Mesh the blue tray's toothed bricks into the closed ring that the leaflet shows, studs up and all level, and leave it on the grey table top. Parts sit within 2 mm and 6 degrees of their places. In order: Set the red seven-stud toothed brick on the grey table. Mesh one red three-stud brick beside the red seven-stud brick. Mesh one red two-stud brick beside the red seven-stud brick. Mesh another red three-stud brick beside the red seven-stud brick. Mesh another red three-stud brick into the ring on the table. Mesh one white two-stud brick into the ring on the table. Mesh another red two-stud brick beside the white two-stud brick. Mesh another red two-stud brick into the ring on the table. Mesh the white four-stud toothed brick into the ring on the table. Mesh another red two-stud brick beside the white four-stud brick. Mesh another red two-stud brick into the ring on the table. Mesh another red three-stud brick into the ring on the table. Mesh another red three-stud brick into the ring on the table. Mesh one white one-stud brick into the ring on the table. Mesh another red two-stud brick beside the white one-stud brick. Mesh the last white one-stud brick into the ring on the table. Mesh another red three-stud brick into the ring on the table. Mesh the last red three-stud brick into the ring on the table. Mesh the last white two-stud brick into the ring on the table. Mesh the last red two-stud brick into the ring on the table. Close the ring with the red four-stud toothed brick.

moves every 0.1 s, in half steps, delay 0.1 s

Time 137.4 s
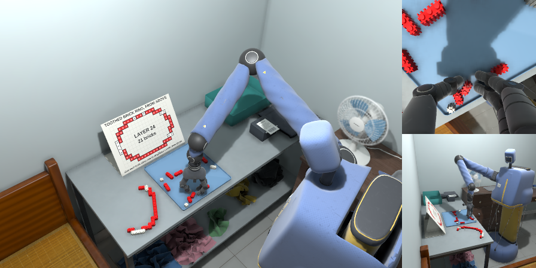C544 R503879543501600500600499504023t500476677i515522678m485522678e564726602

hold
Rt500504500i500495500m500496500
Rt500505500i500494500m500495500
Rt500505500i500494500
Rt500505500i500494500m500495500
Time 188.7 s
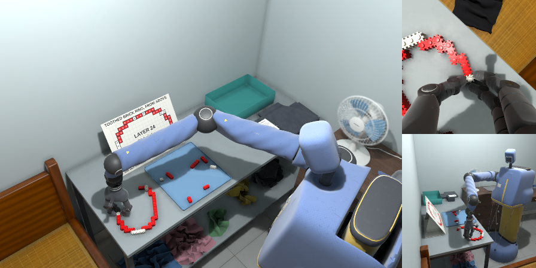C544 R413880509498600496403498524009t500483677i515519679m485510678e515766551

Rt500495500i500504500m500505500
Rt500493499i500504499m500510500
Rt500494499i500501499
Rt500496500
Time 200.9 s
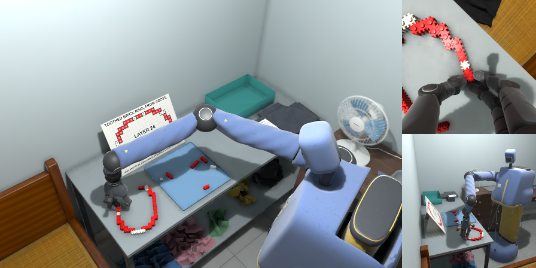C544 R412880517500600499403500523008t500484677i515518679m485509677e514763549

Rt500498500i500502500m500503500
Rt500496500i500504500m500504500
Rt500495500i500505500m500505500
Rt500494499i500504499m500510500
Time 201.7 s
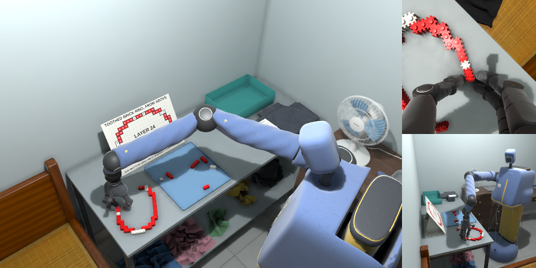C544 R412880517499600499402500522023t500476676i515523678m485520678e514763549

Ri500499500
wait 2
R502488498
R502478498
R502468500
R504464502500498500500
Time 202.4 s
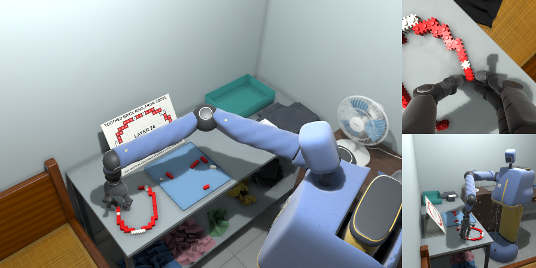C544 R412878517499600499402500522023t500476677i515522678m485522678e514762549

R511472509500486500500
R522484516502470500500
R535492528502454498500e517470526
R545490539500440500500e525460541
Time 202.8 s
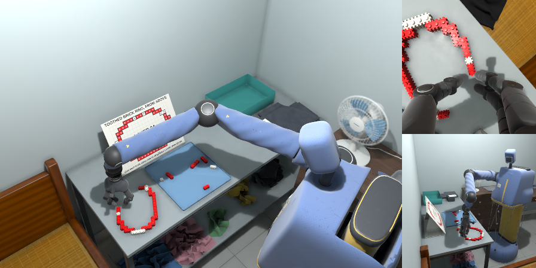C544 R414873519499600499401500512023t500476677i515522678m485522678e516757552

R552492546500428500500e532456549
R558496548500422500500e534456546
R560498547500418498500
R558496550500418498500
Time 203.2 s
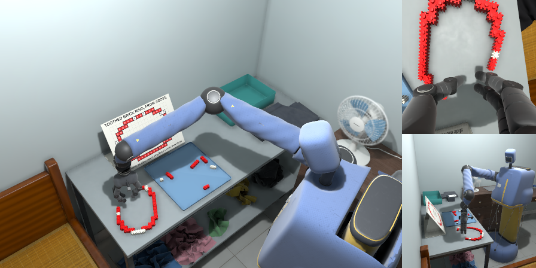C544 R426872529500600500410500456023t500476677i515522678m485522678e525744564

R558496550500420500500
R558498550500420500500e536454532
R558498548500418500500e534462530
R558496548500418498500e535478540
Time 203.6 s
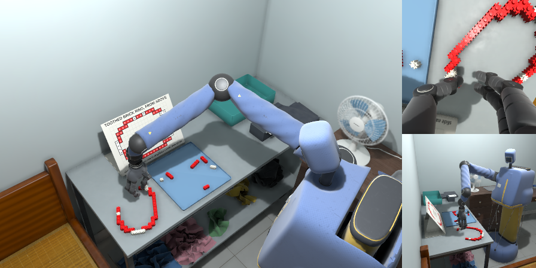C544 R438873541500600500450500413023t500476677i515522678m485522678e534734572

R560498549500418498500e539500556
R558498550502420500500e541502556
R558498548502420500500e543504555
R556494548500420500500e545504555
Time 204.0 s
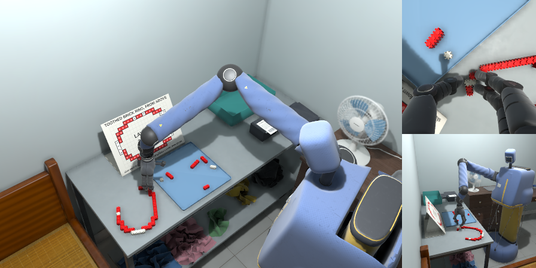C544 R450873551500600500507500400023t500476677i515522678m485522678e543732585

R551496542500428498500e540506548
R542496535502438498500e532500533
R533496524502452498500e523504526
R524496517500468500500e519514526
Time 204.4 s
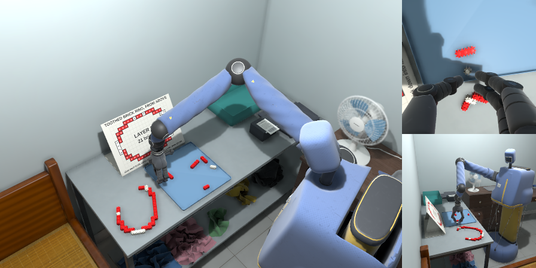C544 R459872560500600500550500414023t500476677i515522678m485522678e550732592

R513498509500482500500e510516519
R504498504e501510506
Re494508499
hold
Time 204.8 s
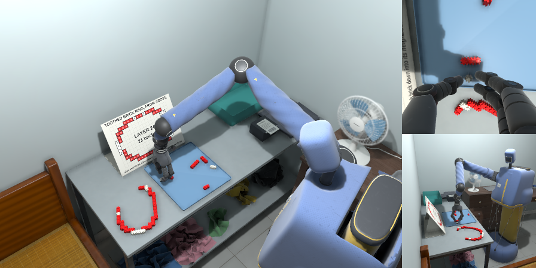C544 R462872563500600500564500423023t500476677i515522678m485522678e553733596

hold
R500508498
R500520498
R502528498
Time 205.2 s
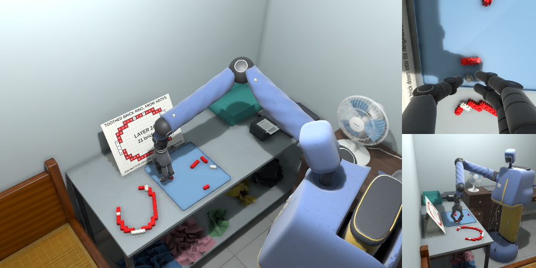C544 R462873563501600500563500423023t500476677i515522678m485522678e553733596

R502526498
R502518498
R500510498
R500504498
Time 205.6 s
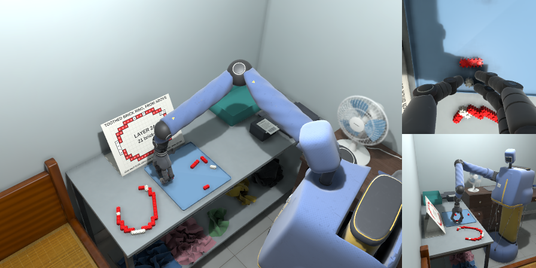C544 R462878563501600500563500423023t500476677i515522678m485522678e552737596

hold
hold
Rt500506500i500495500m500495500
hold
Rt500506500i500495500m500494500
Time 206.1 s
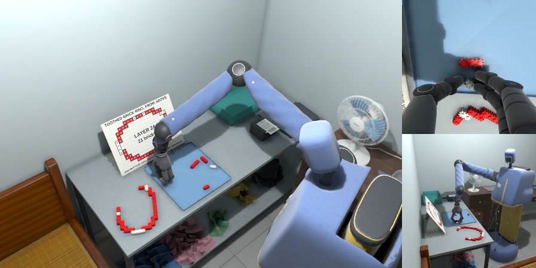C544 R462879563501600500563500423022t500477677i515521678m485521678e552738596

Rt500506500i500495500m500494500
Rt500501500i500495500m500499500
Ri500495500
Rt500500499i500495500
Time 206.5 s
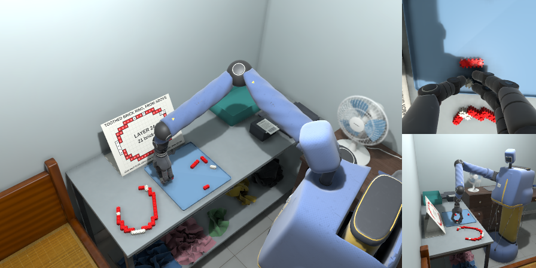C544 R462879563500600500563500423011t500482678i515515678m485517679e552738596

Ri500495500m500499499
Ri500495500
Rt500504499i500499499m500496499
hold
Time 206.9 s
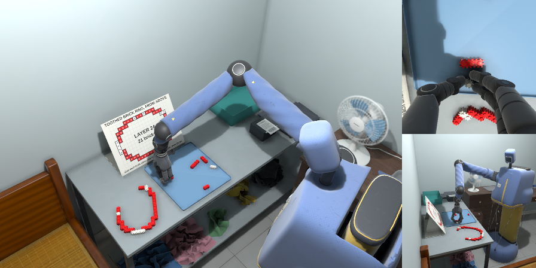C544 R462879563501600500563500423009t500482677i515509678m485518679e552738596

Rt500505499i500501499
Rm500496499
Rt500503499
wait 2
R502494496
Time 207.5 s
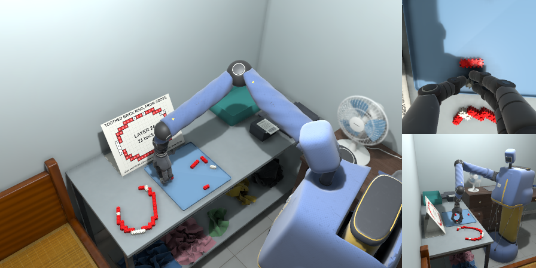C544 R462879563501600500563500423008t500483677i515509677m485518679e552738596

R502490496
R500482498
R500472498
R500468498
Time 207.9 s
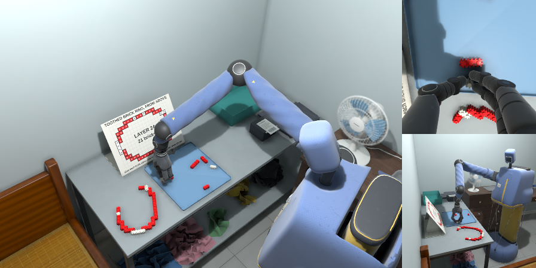C544 R462878562501600500563500423008t500483677i515509677m485518679e552737596

R500470498
R500478498
hold
hold
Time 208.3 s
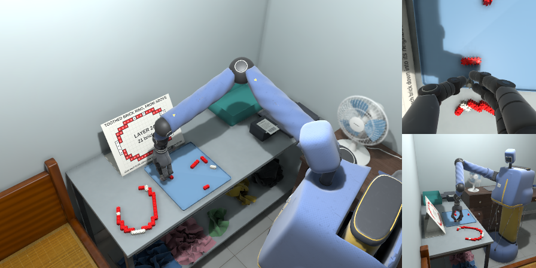C544 R462872563500600500563500423008t500483677i515509677m485518679e553734596

hold
hold
R484498486500488500500
R466498470500472500500e463498462
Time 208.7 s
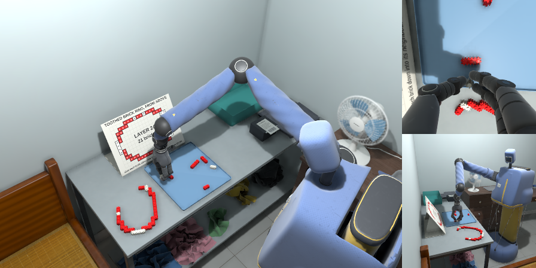C544 R462872563501600500564500423008t500483677i515509677m485518679e553734596

R444500452500454500500e443496438
R427498440500442500500e433498423
R414498431500430500500e426512418
R409496428500424500500e426526418
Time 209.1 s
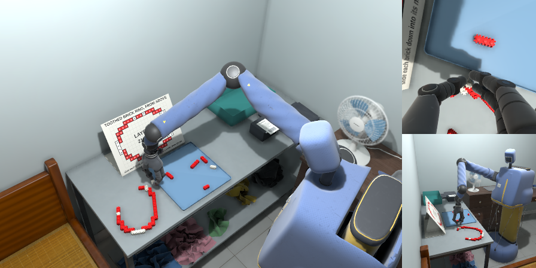C544 R449872552501600500587499450008t500483677i515509677m485518679e543732585

R407498426500424502500e427526410
R407498424500424502500e429536408
R405496424500422502500e431550409
R407498426500424502500e432554403
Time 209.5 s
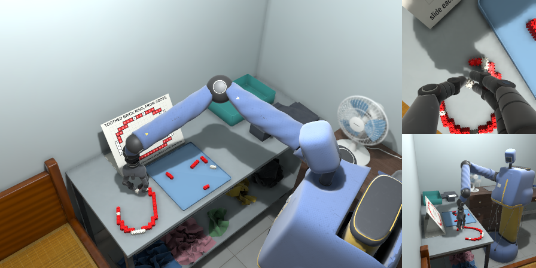C544 R429872537502600500600498504008t500483677i515509677m485518679e528737566

R418502433500430500500e440552402
R429502442500440502500e448556411
R447506456500454502500e462554434
R462508470500468502500e472546449
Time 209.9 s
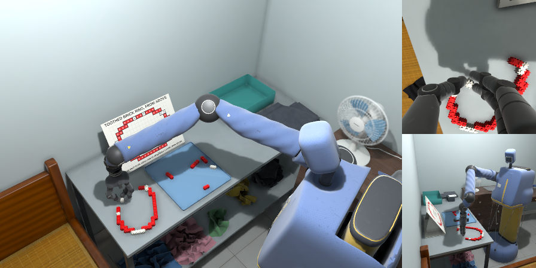C544 R413873524502600499587498549008t500483677i515509677m485518679e517747546

R482504484500484502500e483532472
R495500494502494502500e493520489
hold
hold
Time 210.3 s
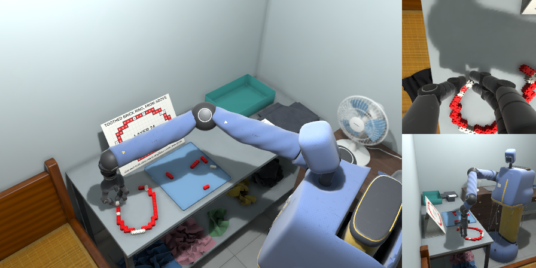C544 R409874521502600500581498559008t500483677i515509677m485518679e513752540

R502500498
R502506498502500498500e493524489
R502510498e491534489
R502510500e494532497
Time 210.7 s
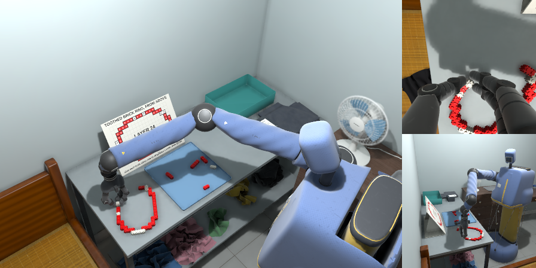C544 R409875520502600501581498559008t500483677i515509677m485518679e513753539

R502508502
R502506500
hold
R502500498
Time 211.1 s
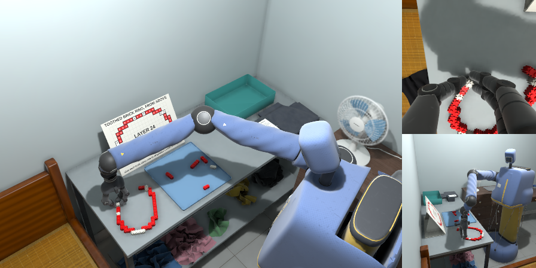C544 R409877521503600501581497559008t500483677i515509677m485518679e512757539

hold
hold
R504502500
R504508500
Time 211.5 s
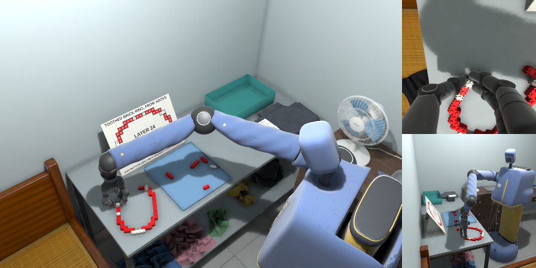C544 R409878521503600501581497559008t500483677i515509677m485518679e512757539

R502508500
R502506498
R502504498
hold
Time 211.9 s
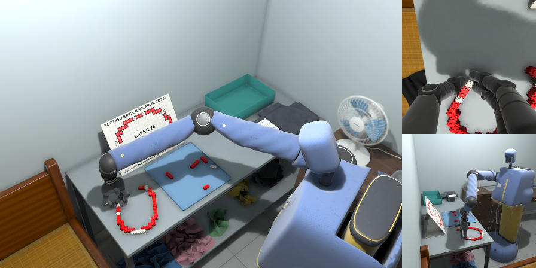C544 R409880521503600501581497559008t500483677i515509677m485518679e512759539

R502498500500506500500
R502498500500508500500t500502499
R502498500500506500500t500501500m500499500
Rt500499500i500501500m500501500
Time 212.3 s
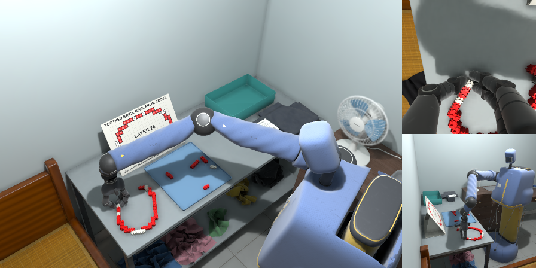C544 R409880521503600501583497556008t500483677i515509677m485518679e512759539

Rt500498500i500503500m500502500
Rt500496500i500504500m500504500
Rt500495500i500505500m500505500
Rt500495500i500509501
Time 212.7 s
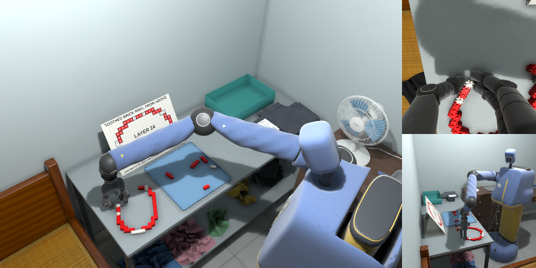C544 R409880521503600501583497555013t500481677i515512677m485521679e512759539

Rt500496500i500509501m500501499
Rt500497500m500499499
Rt500499499
hold
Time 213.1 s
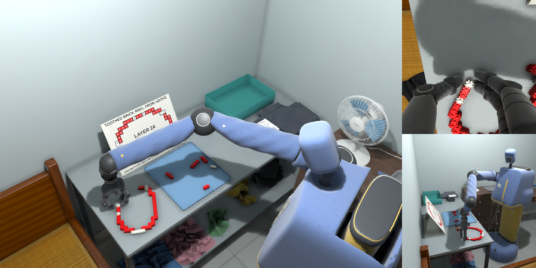C544 R409880521503600501583497555024t500476677i515521678m485522678e512759539

Rt500501500
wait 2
R502488498
R502478498
R502468500
R506466501500502500500
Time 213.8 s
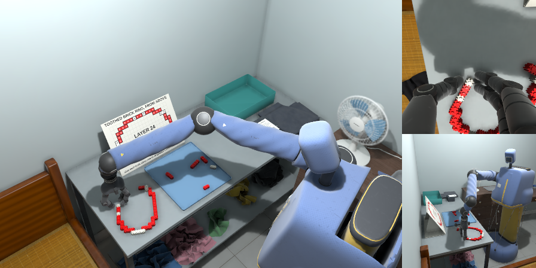C544 R409877521503600501583497555023t500477677i515522678m485522678e512758539

R521474512500516500500
R541484525500532500500
R564488545500552498500
R581490557500568496500
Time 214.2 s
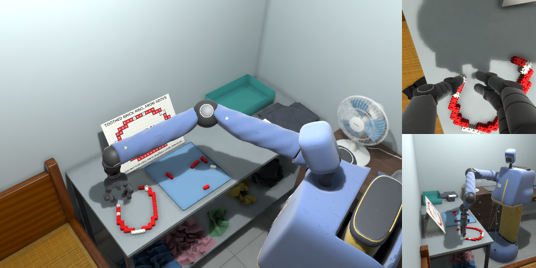C544 R414873524503600501591497542023t500477677i515522678m485522678e515754546

R598494567500580496500
R607498572500586496500
R609498574499590494500
R607500574497590494500
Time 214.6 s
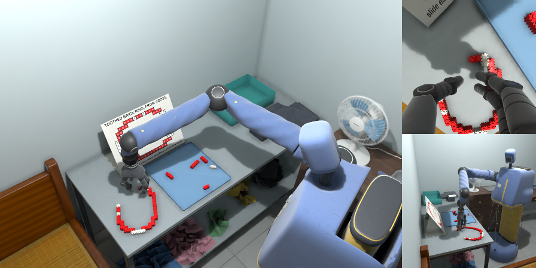C544 R434872539504600499599496485023t500477677i515522678m485522678e528754573

R605498572497590494500e587514611
R605500570497588494500e589488594
R605496568497588494500e592472584
R607496570495588494500e600476583
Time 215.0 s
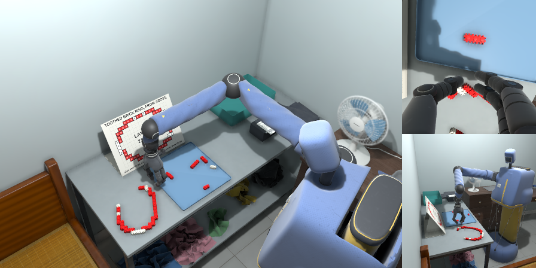C544 R456872554504600495569493428023t500477677i515522678m485522678e546756598

R609494574496590496500e612480584
R609496574496590496500e620500585
R607494572494590497500e629524586
R609494572494590497500e636532581
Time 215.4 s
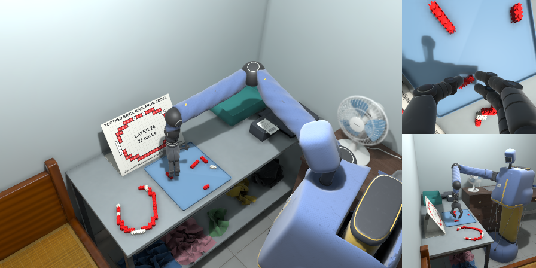C544 R478871570501600490512490401023t500477677i515522678m485522678e570751616

R609496574496590498500e639532571
R607492570498588500500e644528562
R596494561498580500500e626524546
R583494553496568498500
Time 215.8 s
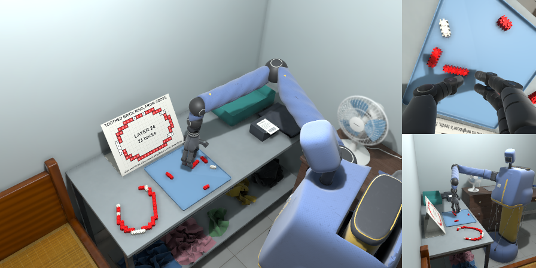C544 R500871586493599490450488414023t500477677i515522678m485522678e600757632

R563496541498554498500
R546496529500538500500
R524498513500520500500
R508498503500508498500
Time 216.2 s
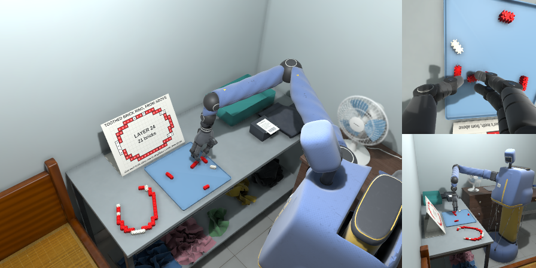C544 R512870594489599491423486438023t500477677i515522678m485522678e619760637

hold
hold
R500510498
R500520498
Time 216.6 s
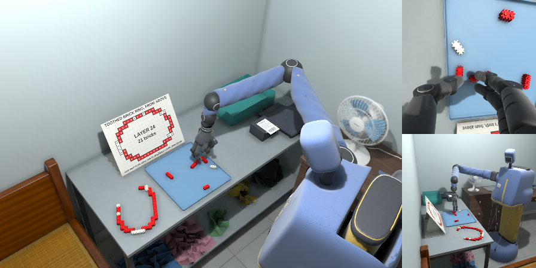C544 R512871595490599491422487439023t500477677i515522678m485522678e620761638

R500522498
R500512496
R501504488
R502500480
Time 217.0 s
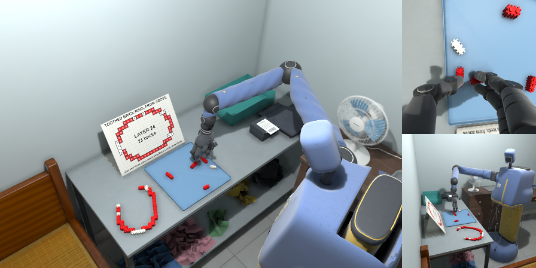C544 R512874595490599491422487439022t500477677i515522678m485522678e620763638

R501500472e496500500
R502500466e496500500
R502500464t500499500e492502499
R502500466e492504499
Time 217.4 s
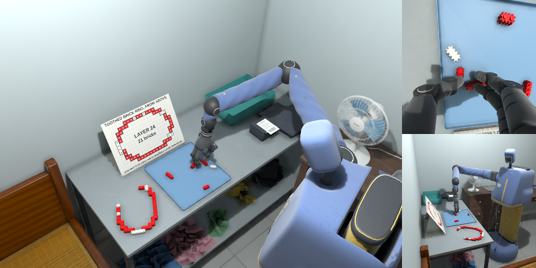C544 R513875589490599491422487439022t500478676i515522678m485522678e618762637

R501500470
R501500478
R501500488t500498501
hold
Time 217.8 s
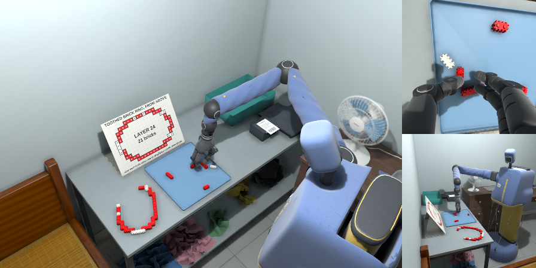C544 R513875584491599492422487439022t500477676i515522678m485522678e616762637

hold
R508490503502500496500
R517482510505500491500e491468493
R519482512509500489500e481454488
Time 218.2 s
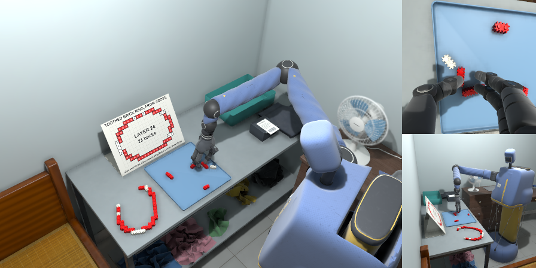C544 R514874585492599492422489439024t500476677i515522678m485522678e615762637

R517486510509500489500t500501500e479460488
R511494505e489476493
Re496492496
hold
